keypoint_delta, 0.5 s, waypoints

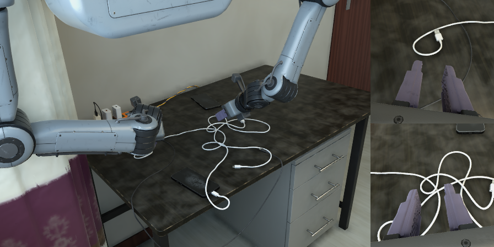R 103 542 1130, -44 60 67, 81 -5 58, 35. L -155 536 946, -15 72 68, 98 0 22, 30. Base. Camera 1380, -3 45 89, 100 7 0

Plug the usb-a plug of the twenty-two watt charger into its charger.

R547539553564480564583486517 L500500500 B500500500
